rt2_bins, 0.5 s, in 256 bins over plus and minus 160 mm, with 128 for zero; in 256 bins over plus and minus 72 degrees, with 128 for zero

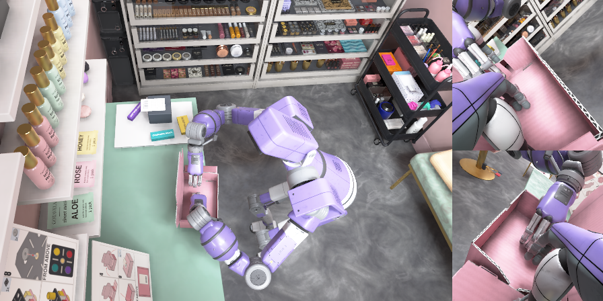R 456 -93 878, 0 0 -100, 18 98 0, 63, tips 14 7 124, 21 85 126, 4 85 125, -13 85 122. L 468 50 837, 7 -2 -100, 17 99 -1, 73, tips 15 -2 124, 20 -87 126, 4 -94 125, -12 -95 122. Base. Camera 566 588 2180, -17 -51 -84, -98 18 8

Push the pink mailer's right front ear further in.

0 110 103 168 143 125 125 40 129 129 129 128 131 128 128 130 128 128 130 128 128 128 128 128 128 128 49 128 128 128 128 128 128 128 128 128 128 128 128 128 128 128
